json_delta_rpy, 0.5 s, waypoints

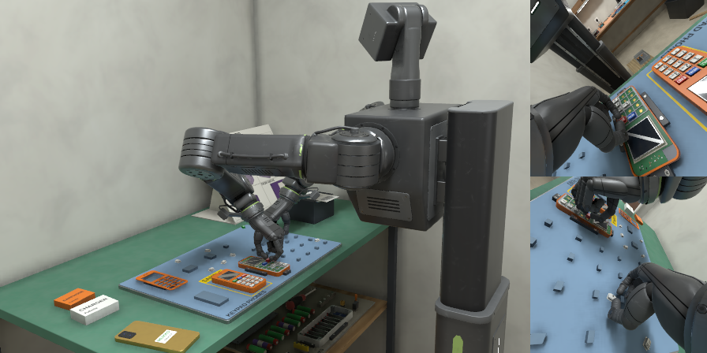R 458 -102 16, 0 0 -100, 44 90 0, 2, tips 15 29 91, 15 51 92, 5 36 63, -8 34 56, -18 33 50. L 375 61 25, 0 0 -100, 100 6 0, 0, tips 15 -31 90, 16 -48 92, 5 -37 58, -8 -35 52, -18 -34 47. Base. Camera -352 1107 545, 56 -80 -23, -82 -57 -3

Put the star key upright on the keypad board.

{"right": {"position": {"x": -3.8, "y": 1.2, "z": -5.3}, "rotation": {"roll": 0.1, "pitch": 0.1, "yaw": -0.3}, "grip": 0.02, "thumb": {"thumb_x": 0.0, "thumb_y": -0.2, "thumb_z": -0.7}, "index": {"index_x": -0.1, "index_y": -0.7, "index_z": -0.3}, "middle": {"middle_x": 0.0, "middle_y": 0.1, "middle_z": 0.2}, "ring": {"ring_x": 0.0, "ring_y": 0.4, "ring_z": -0.2}, "little": {"little_x": 0.3, "little_y": 0.0, "little_z": 0.3}}, "left": {"position": {"x": 0.4, "y": -0.9, "z": -4.9}, "rotation": {"roll": 0.0, "pitch": 0.1, "yaw": -0.6}, "thumb": {"thumb_x": 0.2, "thumb_y": -2.4, "thumb_z": -1.0}, "index": {"index_x": 0.5, "index_y": 2.1, "index_z": -0.4}, "middle": {"middle_x": 0.0, "middle_y": -0.1, "middle_z": 0.0}, "little": {"little_x": 0.2, "little_y": 0.0, "little_z": -0.1}}, "base": {"forward": -0.1, "left": 0.1, "turn_left": 0.0}}
